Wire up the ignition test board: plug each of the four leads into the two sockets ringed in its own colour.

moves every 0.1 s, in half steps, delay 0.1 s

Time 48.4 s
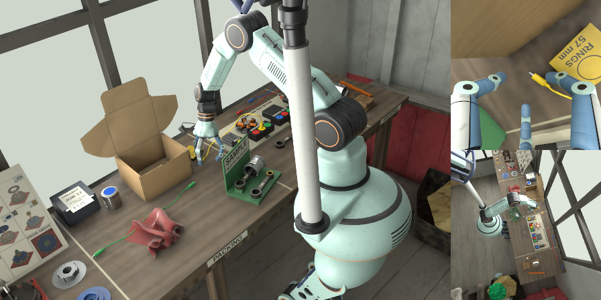C535 R460727563487594468535534587074t500455647i539523646m461522646e507599544

R508506498
R515502494
R521500491
R524500490
R525500488
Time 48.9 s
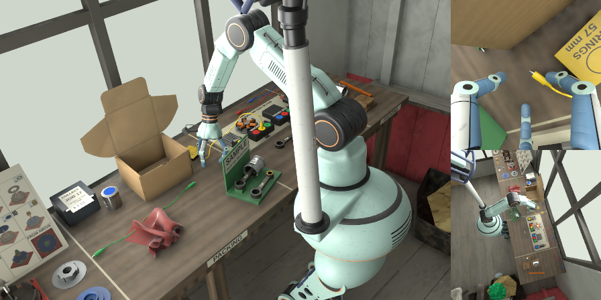C535 R464728561487594468535534587074t500455647i539523646m461522646e508599544

R521500491
R516498495t500505496i495497495m506497493
R508486498t500510492i490494488m511494487
R502476501t500512487i489494487m511494488
R500482509495504502500t500511490i490495491m510494493
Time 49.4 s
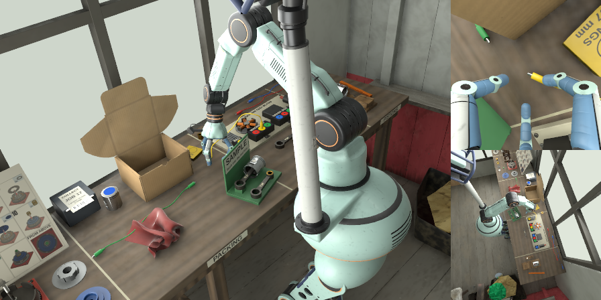C535 R468726560487594468535534587057t500462641i532518639m470518637e511596544

R501492519491506504500t500508494i490495496m509495497
R500496525488506505500i491495499m506497499
R501496523487508507500t500503499i495497499m505497499
R499496522487508507500t500504499i496498500m503498500
R501496523487508507500t500506500
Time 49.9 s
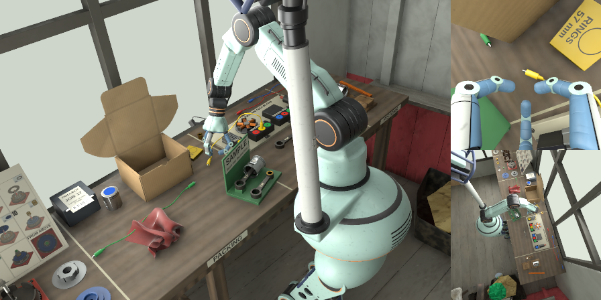C535 R468723565481590460538544581033t500473633i520512633m480512633e513597547

R501496523487506507500t500504499i499499499m501499499
R501496523487506507500t500507497i493495495m508495495
R501496523487508507500t500501499i497498498m504498498
R502498522490508506500t500505497i491495495m509495495
R500498512494504503500t500499502i503502503m496502503
